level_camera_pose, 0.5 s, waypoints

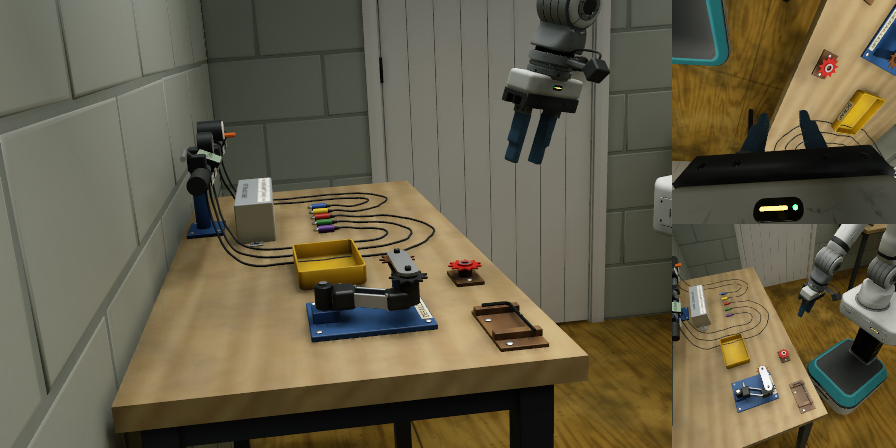R 271 189 1080, -27 96 7, -82 -19 -54, 40. Camera 352, -2 25 97, 100 7 0
R568547520473596507418481446040

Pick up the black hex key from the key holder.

R567553498467594508491506401040
